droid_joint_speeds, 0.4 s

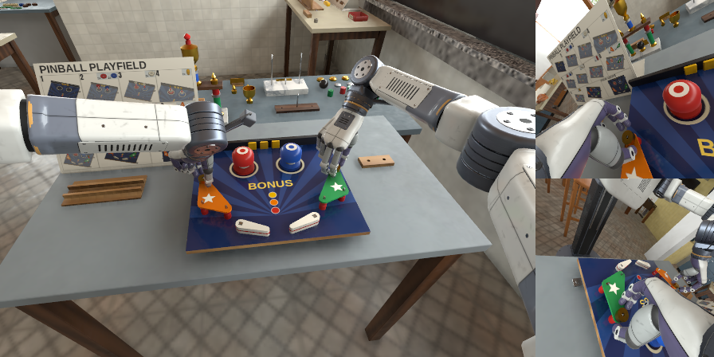R joints 89 29 -95 42 129 -103 -115, 610 -243 891, -2 3 -100, -65 76 3, 33, tips 15 23 124, 24 71 125, 7 71 125, -10 40 66, -21 39 60. L joints 104 21 -112 95 65 -81 110, 611 88 894, 1 -1 -100, -86 -52 0, 33, tips 15 -23 124, 23 -71 126, 7 -71 125, -10 -40 66, -22 -39 59. Torso joints 615. Base. Head -7 44. Camera 132 -10 1331, 72 -9 -69, -12 -99 0

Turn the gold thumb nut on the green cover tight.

[0.03, -0.35, -0.21, -0.42, -0.22, -0.43, -1.01, 0.65, 0.000, 0.000, 0.000, 0.000, 0.000, 0.000, 0.000, 0.000, 0.000, 0.000, 0.000, 0.000, 0.000, 0.000, 0.000, -0.07, -0.27, 0.05, -0.40, 0.30, -0.47, 0.59, 0.65, 0.000, 0.000, 0.000, 0.000, 0.000, 0.000, 0.000, 0.000, 0.000, 0.000, 0.000, 0.000, 0.000, 0.000, 0.000, -0.001, 0.000, 0.000, 0.000, 0.00, 0.00]
